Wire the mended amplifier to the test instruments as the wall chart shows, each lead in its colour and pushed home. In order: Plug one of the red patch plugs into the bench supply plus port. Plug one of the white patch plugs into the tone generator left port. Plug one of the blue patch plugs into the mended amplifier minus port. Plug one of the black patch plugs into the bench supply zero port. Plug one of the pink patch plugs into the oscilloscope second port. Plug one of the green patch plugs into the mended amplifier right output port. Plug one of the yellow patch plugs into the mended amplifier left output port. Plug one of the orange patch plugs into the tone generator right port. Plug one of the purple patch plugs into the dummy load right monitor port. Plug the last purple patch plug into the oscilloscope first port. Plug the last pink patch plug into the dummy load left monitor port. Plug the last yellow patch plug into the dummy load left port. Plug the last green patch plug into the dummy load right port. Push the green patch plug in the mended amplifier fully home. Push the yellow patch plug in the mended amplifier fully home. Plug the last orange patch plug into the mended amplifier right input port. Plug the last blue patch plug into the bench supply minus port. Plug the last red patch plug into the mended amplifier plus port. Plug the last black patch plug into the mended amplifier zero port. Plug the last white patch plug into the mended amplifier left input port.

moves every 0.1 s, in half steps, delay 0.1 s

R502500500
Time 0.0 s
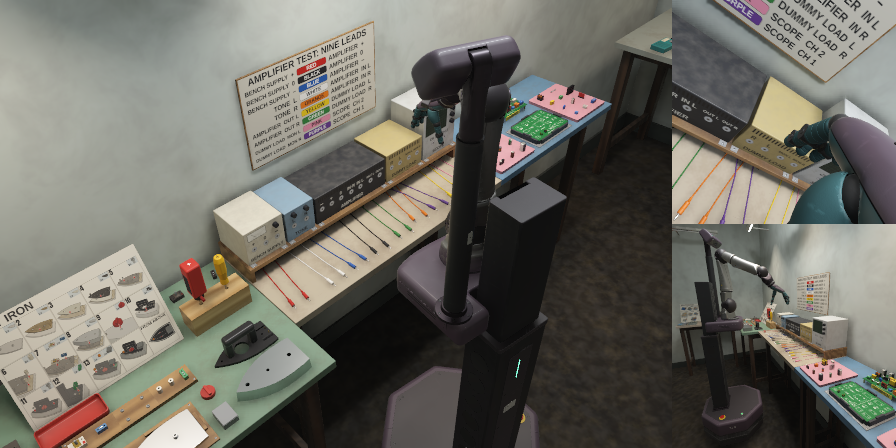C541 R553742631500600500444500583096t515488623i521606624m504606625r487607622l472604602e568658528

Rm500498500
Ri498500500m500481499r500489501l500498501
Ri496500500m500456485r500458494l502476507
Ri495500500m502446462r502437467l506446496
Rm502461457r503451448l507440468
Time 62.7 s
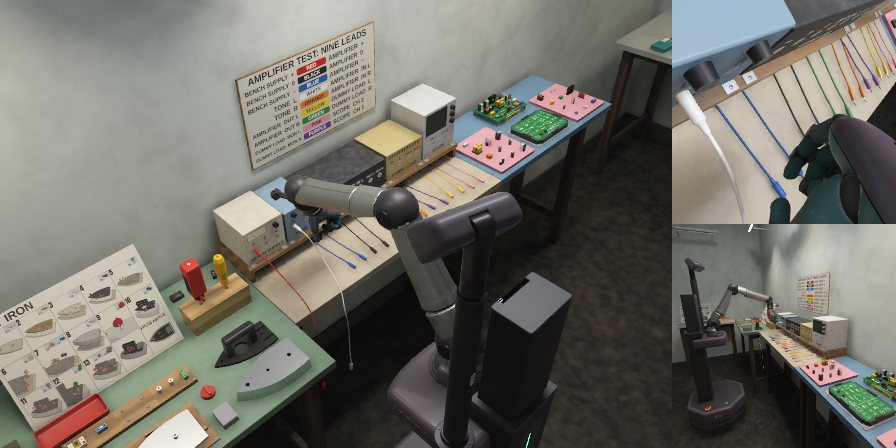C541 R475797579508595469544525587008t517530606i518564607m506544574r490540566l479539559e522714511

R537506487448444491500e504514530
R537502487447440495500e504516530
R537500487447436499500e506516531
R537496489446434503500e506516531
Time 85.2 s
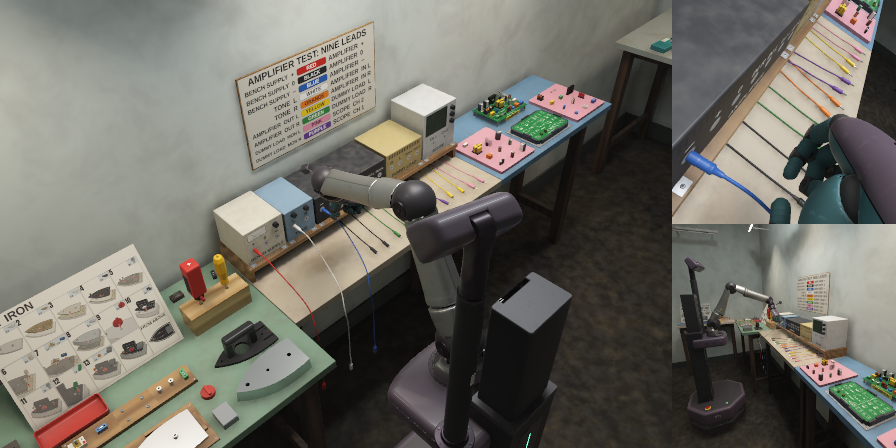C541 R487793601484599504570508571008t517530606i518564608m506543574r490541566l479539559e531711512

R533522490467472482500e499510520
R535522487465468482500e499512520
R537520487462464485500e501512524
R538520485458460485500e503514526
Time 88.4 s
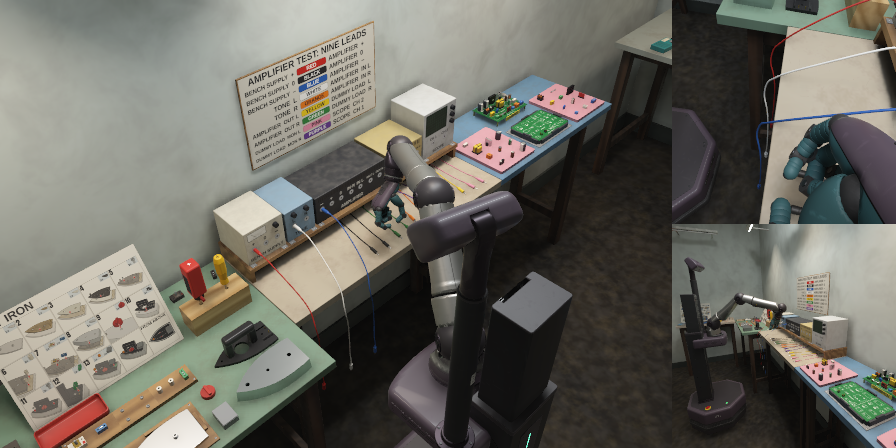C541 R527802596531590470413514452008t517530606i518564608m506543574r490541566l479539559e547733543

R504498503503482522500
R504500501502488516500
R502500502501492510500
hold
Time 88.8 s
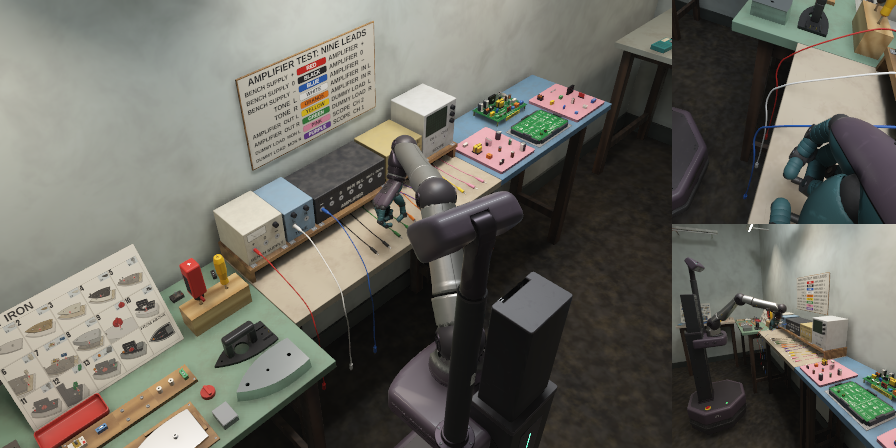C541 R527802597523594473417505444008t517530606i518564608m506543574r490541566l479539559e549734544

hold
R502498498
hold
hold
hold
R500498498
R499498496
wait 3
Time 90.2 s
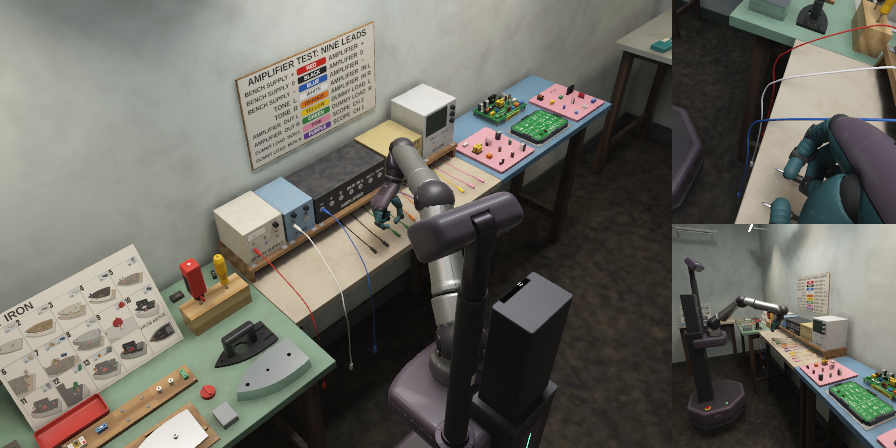C541 R524807601522594474418504443008t517530606i518564608m506543574r490541566l479539559e548739547

R458576546
hold
hold
R496504501
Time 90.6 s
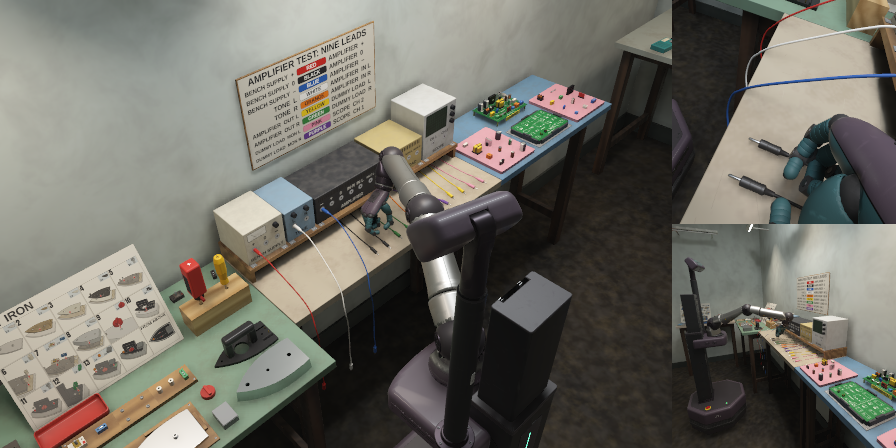C541 R517819608522594473418504443008t517530606i518564608m506543574r490541566l479539559e544756555

hold
hold
R508510481500502500500
R514522466500504500500
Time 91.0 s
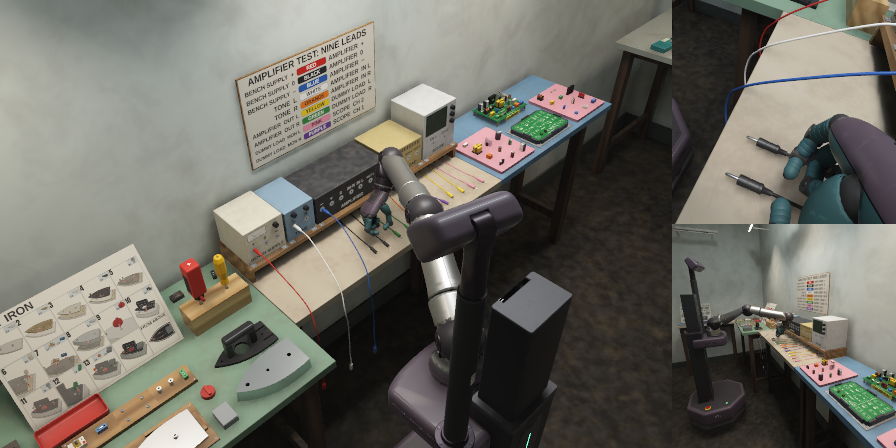C541 R517820608522594474418504443008t517530606i518564608m506543574r490541566l479539559e543756555

R517532459
R514534466500504500500
R507532479
R505528489
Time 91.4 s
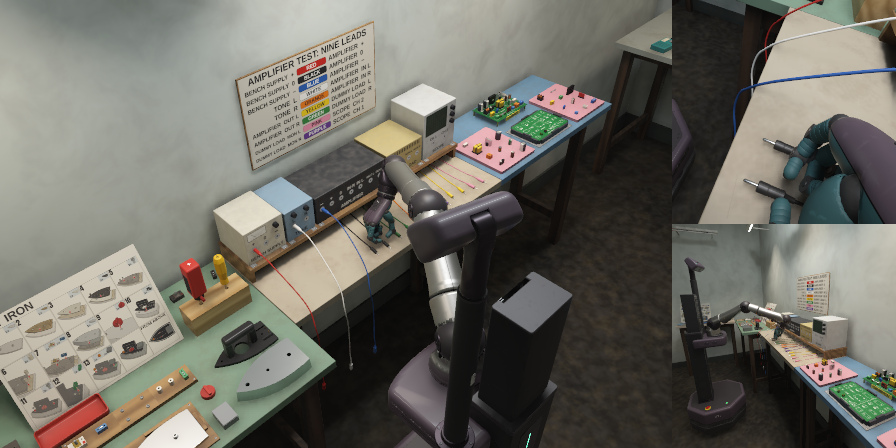C541 R519824603522594473417504445008t517530606i518564608m506543574r490541566l479539559e545750553

hold
R502510498
hold
hold
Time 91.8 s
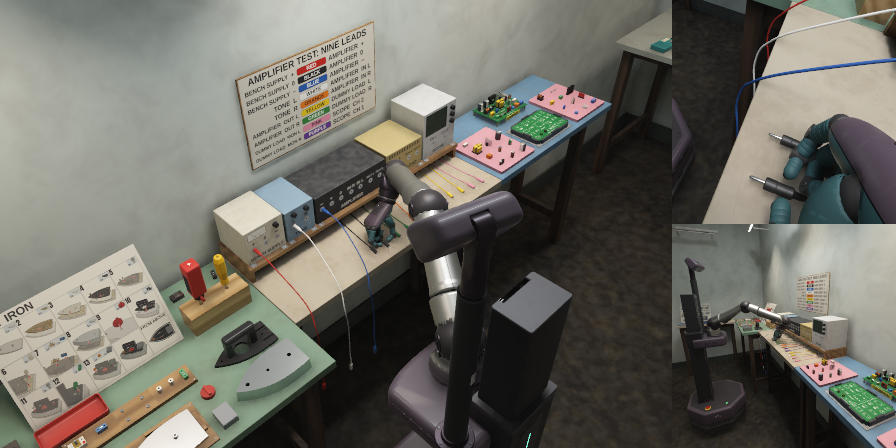C541 R519827602522594473416504445008t517530606i518564608m506543574r490541566l479539559e545750553

Rt500505500i500495500
hold
Ri500495500
Ri501495500
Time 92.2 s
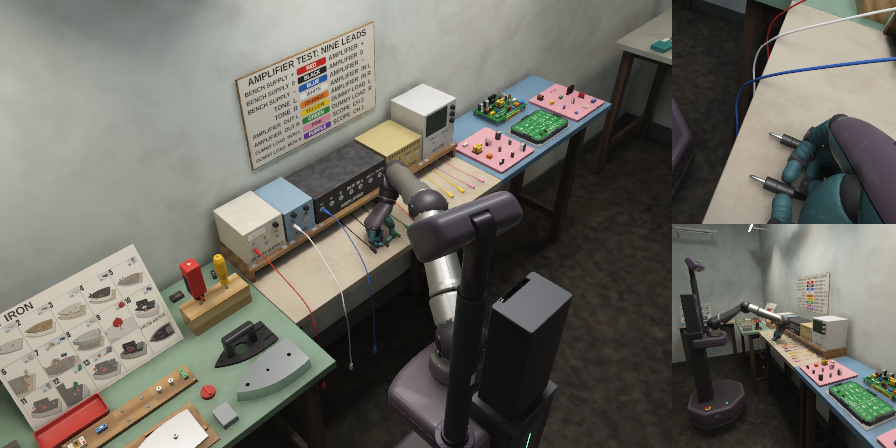C541 R519827602522594473416504445002t517535606i518560608m506543574r490541566l479539559e545750553

Rt500501500i501495500
Rt500497499i500499499
Rt500500498i500498498m500500499r500500499
Rt501504497i501497497m500500497r500500497l500500498
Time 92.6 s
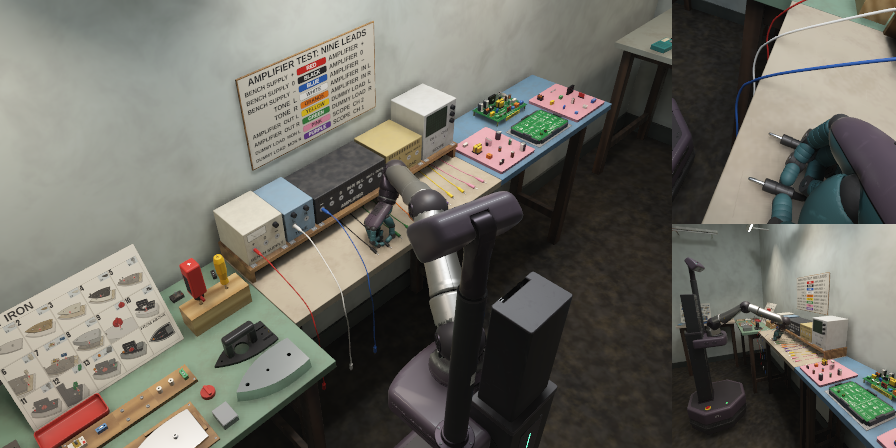C541 R519827602522594473416504445002t517533606i519557608m506543574r490541566l479539559e545750553

Ri501495497
Rt501505499i501495498m500500497r500500497l501500497
Rm500500497r500500497
Ri501494498m500500497r500500497l501501498
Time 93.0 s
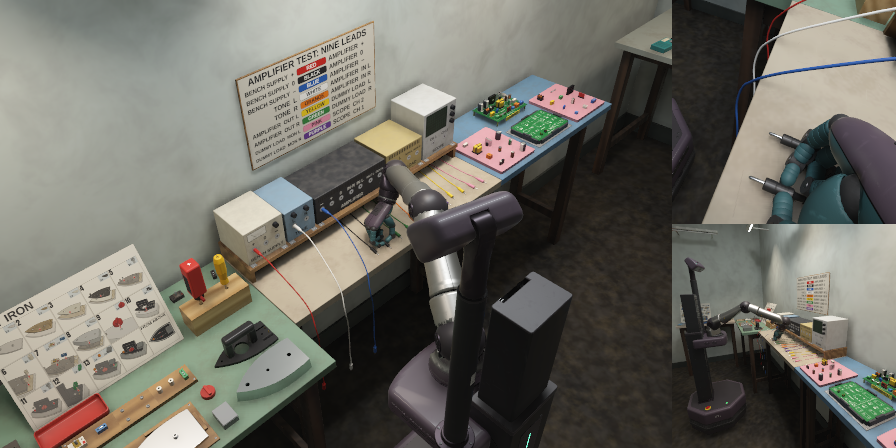C541 R519827602522594473416504445000t518535605i519556607m506544570r490541563l479539556e545750553

Rt500505498m500500497r500500497l500500498
Rt500506498i501494497m500500497r500500497l500500498
hold
Rm500500497r500501497l500501498
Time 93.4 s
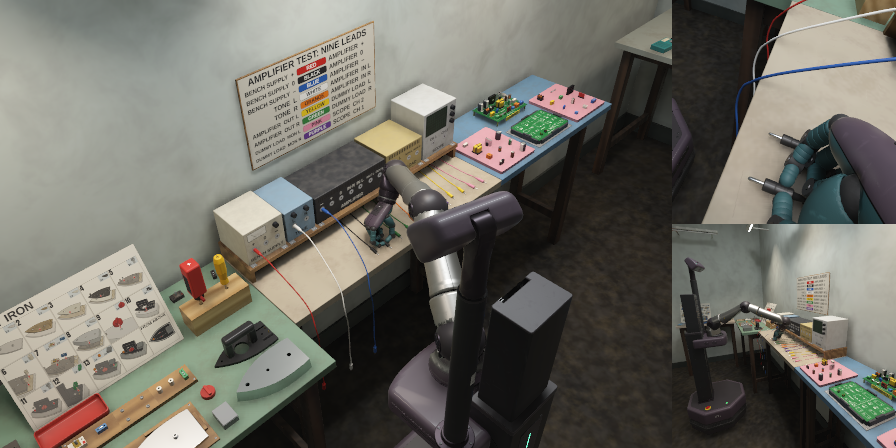C541 R519827602522594473416504445000t518535606i519555608m506544566r490540559l479539554e545750553

R497488494
R491466491
R480440482502500500500m500501499r499501499l500501499
R464420472e482444468
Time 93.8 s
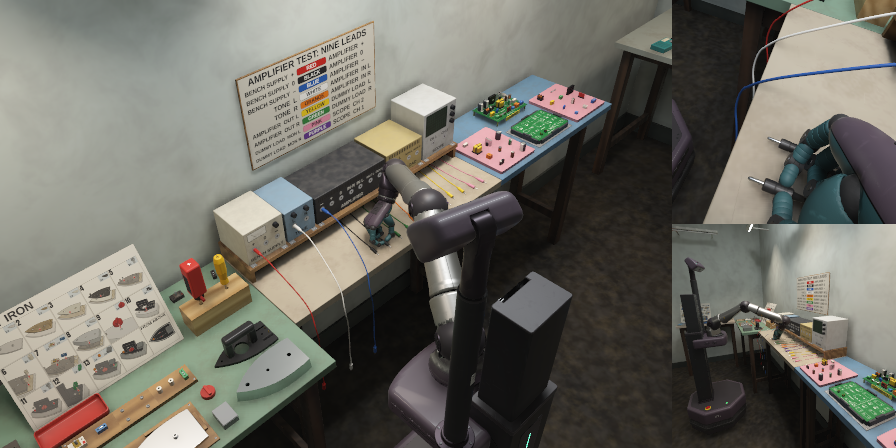C541 R519825602522594473416504445000t518535606i519555608m506544564r490541557l479540552e545749553

R447406463504500501500e476432457
R431398452504500501500t500505498m500501499r500501499l500501499
R427390447504504501500t500503499i500496498l500501500
R432382446504506501500t500502499i500497498m500500502r500500501l500500501
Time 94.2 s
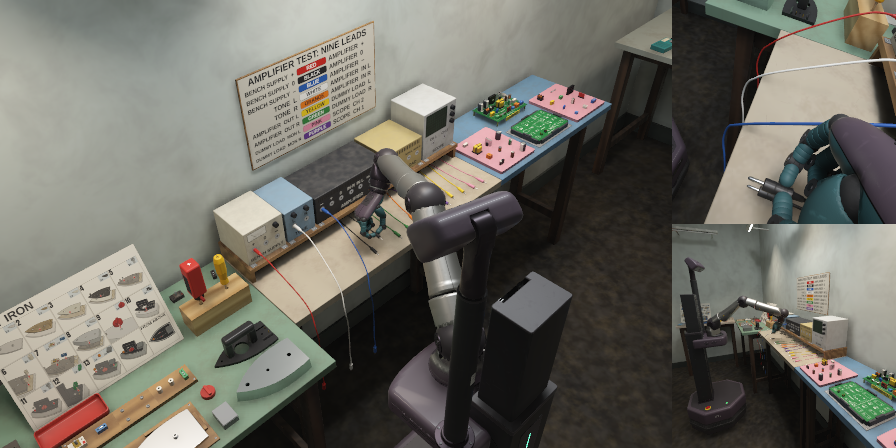C541 R510811597521594475416504445000t518535606i519555608m506545563r490542556l478542551e542739547

R447374448506512499500m500499503r500499502l501499502
R463368450506520499500m500499503r500499502l501499502
R482362452506528499500
R494358454504534501500
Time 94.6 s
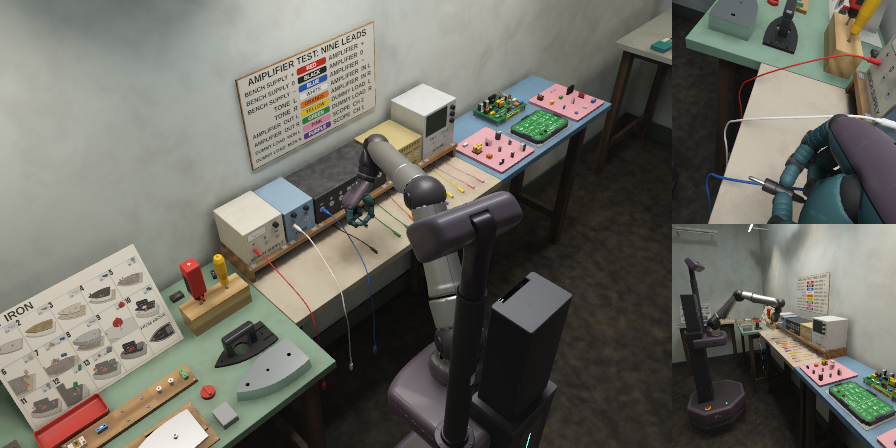C541 R502791589520595477413506452000t517535606i519555608m506544565r490542558l479541553e541727537

R501360458504538501500
R503366457504542501500
R501374458504546499500
R497380458504548499500t501503498
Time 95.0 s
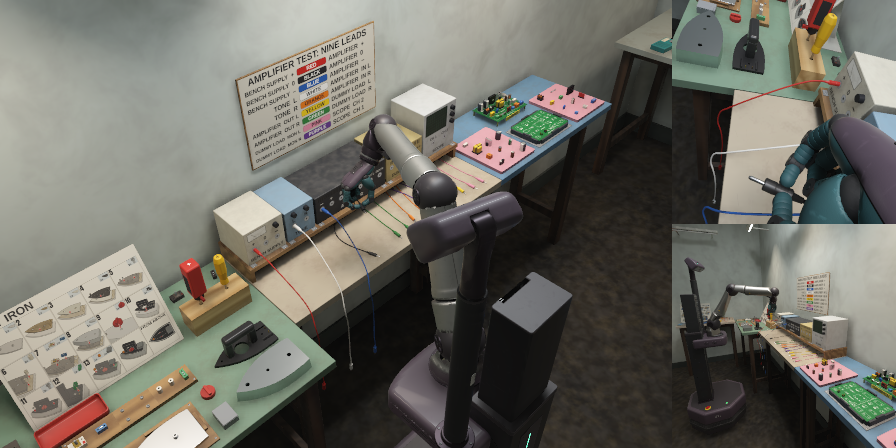C541 R501768581514596475404507474000t517535606i519555608m506544566r490542558l479541553e546713521

R495386458504550499500i501496498
R492390457506552499500t500503499m500500499r500501499
R492390457506554499500l500500499
R492390455506554501500
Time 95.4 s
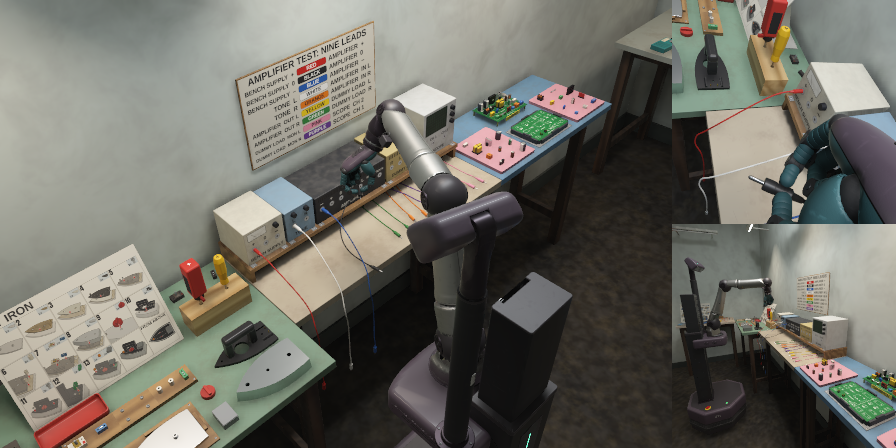C541 R500750575508597475400508502000t518535606i519555608m506544565r490542558l478541553e548705507

R492390457504554501500
R494392456504552501500
R498390456504552499500
R502384455502554500500
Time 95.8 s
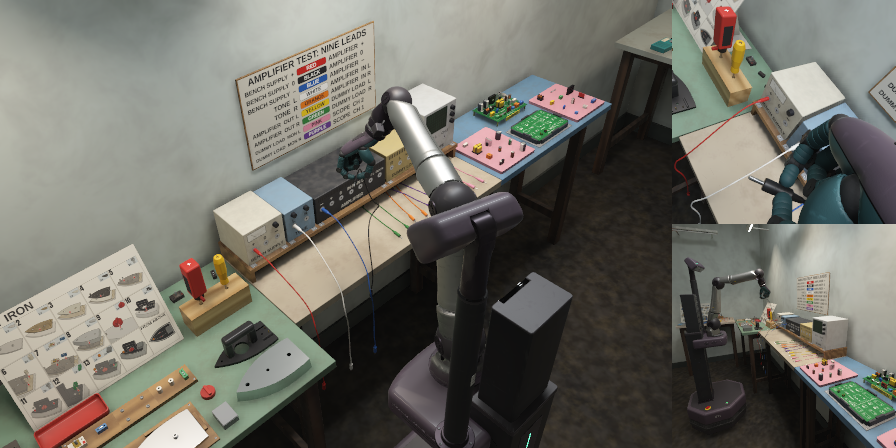C541 R499733569500597476405508530000t518535606i519555608m506544565r490542558l478541552e551701494

R510378454500554502500
R520372453497554504500t500504498
R528366454495552505500m500501499r500500499
R534362453493552505500t501505498i501495497l500501499
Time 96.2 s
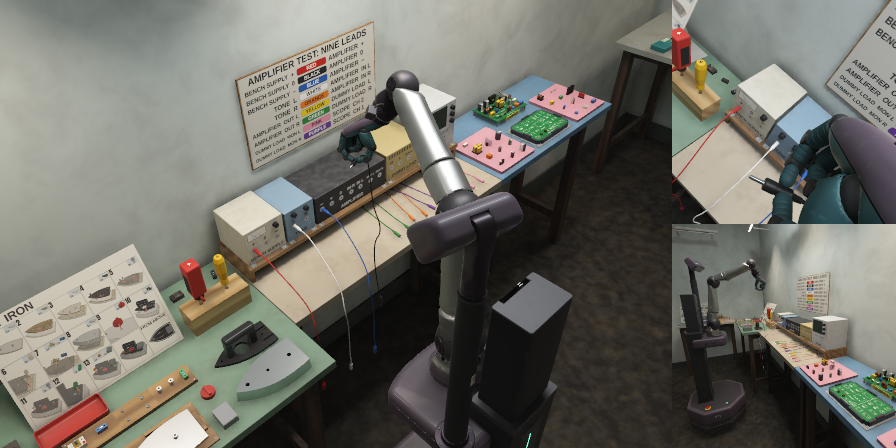C541 R500716563493597477416507553000t517535606i519555608m506544565r490542558l478541552e552700486

R534364453493552505500m500501499r500501499
R532374453491552505500t501506498i501494497m500500499r500501499
R522402455490552503500t501506497
R509442459488552504500
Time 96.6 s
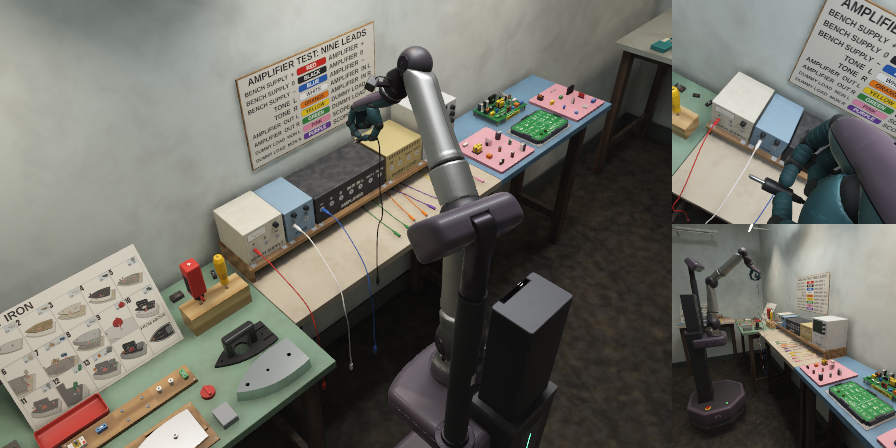C541 R504696556484596476434507575000t518535606i519555608m506545563r490543556l478542551e553699483

R491494463488552500500i501494496
R474546467488552500500
R458588471487552496500t500504498i500496497
R450614472489552495500t500503499i500496498
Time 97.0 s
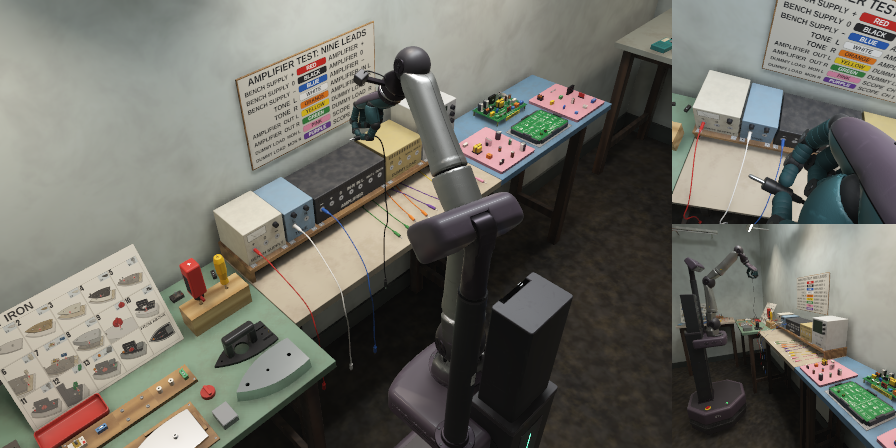C541 R502695550477594475457513589000t518535606i519555608m506545563r490543556l478542551e555699477

R444626475491552495500t500504498i500496497
R441632477494552497500t501505498i501495497
R437634480496552497500i501494497
R435634480498552498500t500506497i501494496
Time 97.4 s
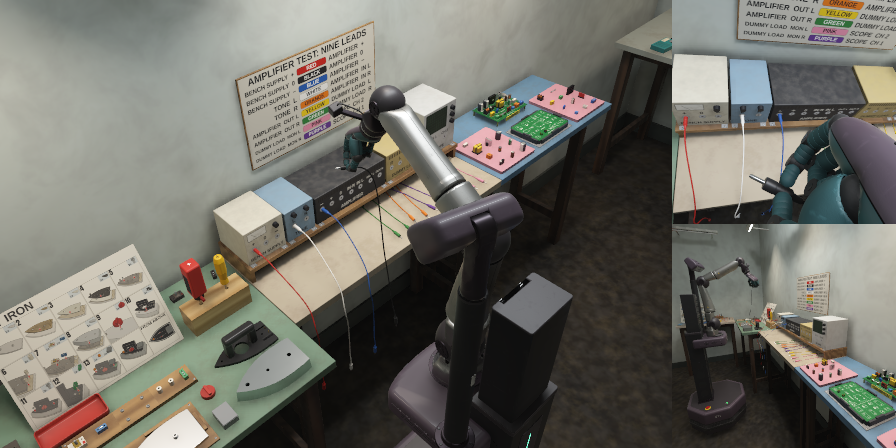C541 R493714546472593477484519597000t518535606i519555608m506545563r490543556l478542551e561699467

R433634482500554498500
R431632483504554499500
R432632487506554499500t501506497
R434632492506554499500
